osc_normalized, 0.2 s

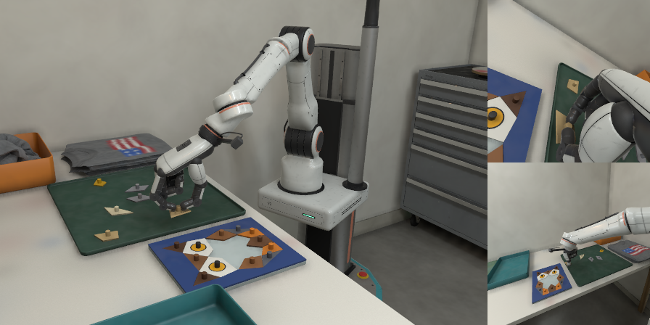R 695 9 55, 4 -3 -100, 79 -62 5, 0, tips 24 52 154, 26 81 156, 9 63 92, -14 59 82, -31 59 74. Base. Camera 1448 772 575, -75 -56 -35, -60 80 1

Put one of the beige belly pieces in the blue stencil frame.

[-0.037, 0.250, 0.001, 0.000, -0.005, -0.414, 1.00, 0.000, 0.000, 0.000, 0.000, 0.000, 0.000, 0.000, 0.000, 0.000, 0.000, 0.000, 0.000, 0.000, 0.000, 0.000, 0.000, 0.000, 0.000]
